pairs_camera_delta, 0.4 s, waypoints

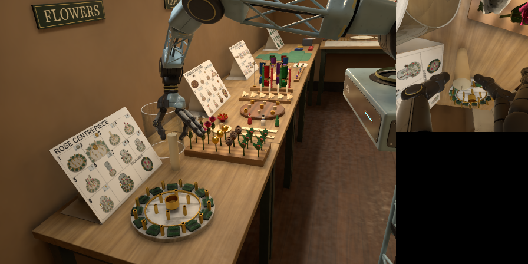R -107 13 1287, 2 99 17, 97 2 -23, 54, tips 0 -40 176, 30 124 157, 0 38 178, -30 125 157. Camera 692, -7 -91 -41

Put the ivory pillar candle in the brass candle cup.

position x=+1 y=+0 z=+0 rotation rx=+0.3 ry=+0.2 rz=+0.2 grip=-10 thumb thumb_x=+0 thumb_y=+4 thumb_z=+0 index index_x=+0 index_y=-1 index_z=+1 middle middle_x=+0 middle_y=-4 middle_z=+0 ring ring_x=+0 ring_y=+0 ring_z=+0
